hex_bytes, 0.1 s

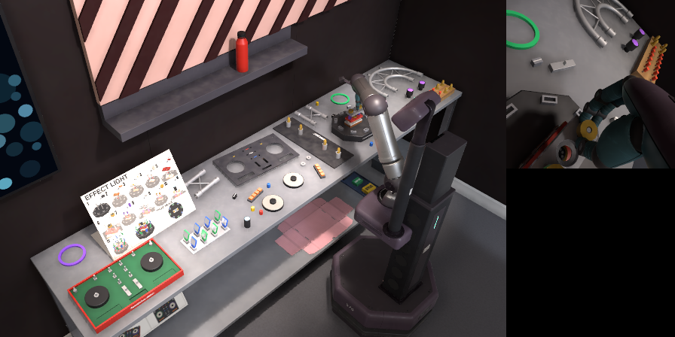R 548 1449 2106, -2 100 -1, 60 2 80, 17, tips 16 30 124, 24 61 125, 7 63 126, -10 42 56, -22 42 51. Base. Camera 1588, -1 67 75, 100 1 0

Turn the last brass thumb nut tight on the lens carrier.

7F88018007FB80AA6BFAE800800800800800800800800800800800800800800800800800800
